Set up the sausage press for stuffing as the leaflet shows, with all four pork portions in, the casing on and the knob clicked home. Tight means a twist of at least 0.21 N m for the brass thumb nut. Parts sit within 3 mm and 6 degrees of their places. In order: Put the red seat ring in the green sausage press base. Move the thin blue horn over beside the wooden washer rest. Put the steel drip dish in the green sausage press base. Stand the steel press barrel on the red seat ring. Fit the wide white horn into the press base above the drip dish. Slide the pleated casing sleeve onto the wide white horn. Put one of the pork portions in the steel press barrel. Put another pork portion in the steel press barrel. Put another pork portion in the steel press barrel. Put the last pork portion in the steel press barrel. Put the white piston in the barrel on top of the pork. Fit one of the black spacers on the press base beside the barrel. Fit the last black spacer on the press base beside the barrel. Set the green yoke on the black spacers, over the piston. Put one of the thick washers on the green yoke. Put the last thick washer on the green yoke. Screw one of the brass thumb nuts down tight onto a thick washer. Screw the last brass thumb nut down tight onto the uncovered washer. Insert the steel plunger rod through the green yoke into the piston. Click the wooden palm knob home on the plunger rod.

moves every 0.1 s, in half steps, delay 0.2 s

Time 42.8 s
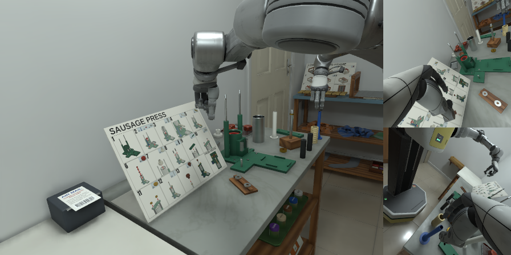C517 R650574536500600499444499417032t515526634i525575635m506575635r489544572e739496532 L510550428500600500509500400011t517469622i518430623m507453580r489457571e534489318

hold
hold
hold
R501514499
R500532500503500500500
R501542501
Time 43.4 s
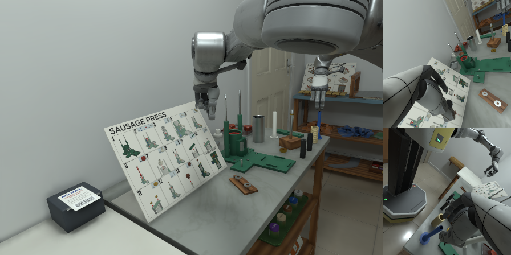C517 R651573536500600499444499417032t515526634i525575635m506575635r489544572e740496532 L510550428500600500509500400011t517469622i518430623m507453580r489457571e534489318

R503546500
R501542499
R501536499
R501526499
R501516499
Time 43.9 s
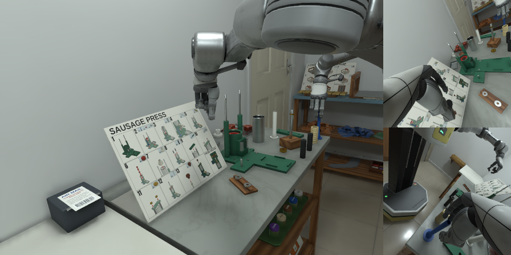C517 R651584536500600500444500417032t515526634i525575635m506575635r489544572e738501534 L510550428500600500509500400011t517469622i518430623m507453580r489457571e534489318

hold
hold
hold
Rt501504500i500497500m500497500
Rt501505500i500495500m500496500
Rt501505500i500495500m500496500
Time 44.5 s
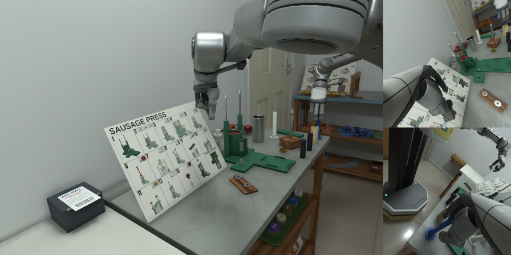C517 R651588536500600501444500417032t515526634i525575635m506575635r489544572e737503535 L510550428500600500509500400011t517469622i518430623m507453580r489457571e534489318

Rt501504500i500495500m500495500
Rt501504500i500495500m500496500
Ri500495500m500495500
Rt501503500i500495500m500495500
Rt501503500i500495500m500495500
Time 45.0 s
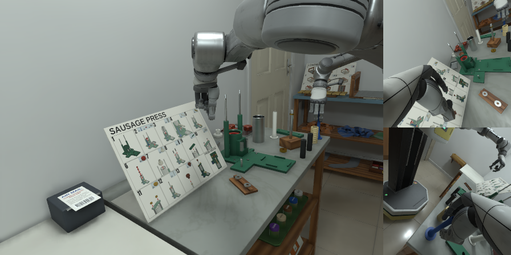C517 R651588536500600501444500417019t516533634i525568636m506568635r489544572e737503535 L510550428500600500509500400011t517469622i518430623m507453580r489457571e534489318

Rt501504500i500495500m500495500
Ri500494500m500495500
Rt501504500i500494500m500495500
Rt500499500i500499499m500495500
Rt500503499i499497498m500499499
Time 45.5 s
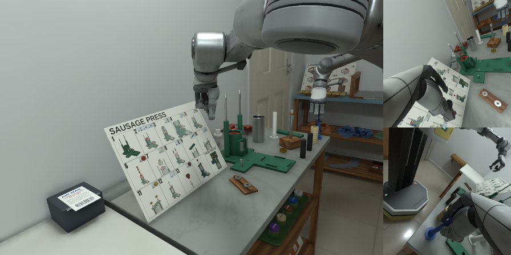C517 R651588536500600501444500417008t516537634i526561636m506561635r489544572e737503535 L510550428500600500509500400011t517469622i518430623m507453580r489457571e534489318

Rt501510497i498494498m500497498r500500498
Rt502515495i499493498m500497497r500500497
Rt501513496m500496498r500500497
R501490499t501512496i498492497r500500497
R501474499t501511497m500495498r500500497
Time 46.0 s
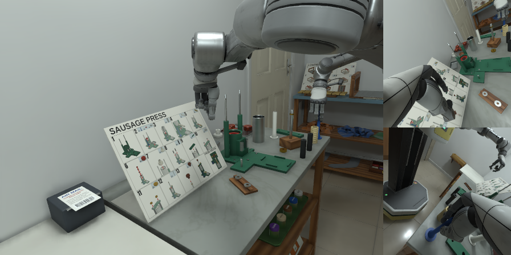C517 R651588536500600501444500417005t516538634i526559636m507559635r489544570e737503535 L510550428500600500509500400011t517469622i518430623m507453580r489457571e534489318

R504458496t501511497r500500497
R509446490t501512496r500500497
R520436480t501512496r500501497
R534428471t501513496i498492497r500501497
R544422459t501515495i498491496m499494497r500501497
